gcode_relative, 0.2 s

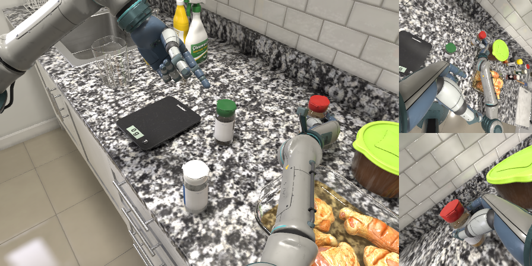R 894 -85 74, 73 62 -31, 64 -76 -1, 47, tips 20 19 128, 24 81 124, 3 80 125, -13 105 119, -28 102 98. L 547 58 306, -22 -89 -40, -68 -16 71, 56, tips 15 10 122, 21 -93 122, 5 -29 74, -7 -26 67, -18 -28 67. Camera 206 -231 579, 57 47 -67, 64 -77 0

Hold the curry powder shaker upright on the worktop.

T1 G91 G1 X-2.9 Y0.9 Z3.6 A0.0 B0.0 C0.5 S32.0
T2 G91 G1 X0.0 Y0.0 Z0.0 A0.0 B0.0 C0.0 S55.5
